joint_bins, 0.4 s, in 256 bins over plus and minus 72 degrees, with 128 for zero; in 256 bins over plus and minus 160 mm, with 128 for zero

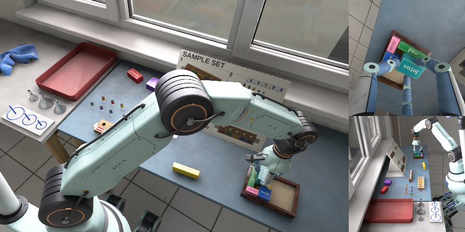R joints 53 38 78 8 61 -56, 320 -469 74, -6 1 -100, 100 -2 -6, 41, tips 0 -26 146, 25 14 146, -26 16 146. Torso joints 153. Base. Camera -130 -317 830, 57 24 -78, 41 -91 2

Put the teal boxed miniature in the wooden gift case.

128 129 128 128 127 128 47 128 128 128 128 128 128 127 127 128 128 128 128 128
